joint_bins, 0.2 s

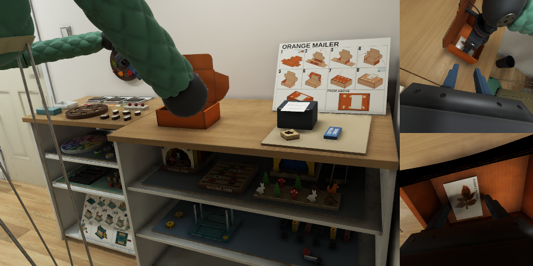R joints 33 12 -45 79 30 -95 35, 786 -25 29, 0 -1 -100, 7 -100 1, 82. L joints 38 41 -50 97 84 -67 -31, 771 142 194, 4 -64 -77, -92 -32 22, 36. Torso joints 915. Base. Camera -277 -783 400, 80 51 -33, 50 -86 -9

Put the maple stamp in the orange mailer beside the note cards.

129 130 131 141 131 116 131 191 128 128 128 128 128 128 128 83 128 128 128 128
